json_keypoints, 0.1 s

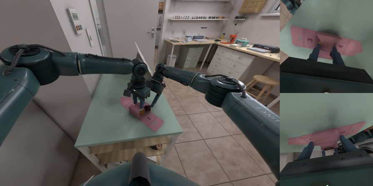R 516 -36 50, -48 44 -76, -69 -72 1, 86. L 472 6 73, 0 0 -100, 70 71 0, 39. Base. Head 0 39. Camera 114 0 439, 78 0 -63, 0 -100 0
{"right": {"points": [573.0, -89.2, 141.1, 552.8, 1.9, 48.8, 479.1, -74.9, 50.4]}, "left": {"points": [471.9, 5.9, 193.2, 492.8, 27.3, 73.3, 451.5, -14.7, 73.1]}, "base": [0.0, 0.0, 0.000], "head": [-0.002, 0.680]}

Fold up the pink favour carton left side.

{"right": {"points": [572.3, -88.8, 135.2, 549.7, -0.2, 42.7, 480.3, -73.0, 44.6]}, "left": {"points": [474.9, 4.1, 189.2, 494.2, 23.7, 69.3, 456.1, -15.0, 69.2]}, "base": [0.0, 0.1, 0.000], "head": [0.000, 0.681]}
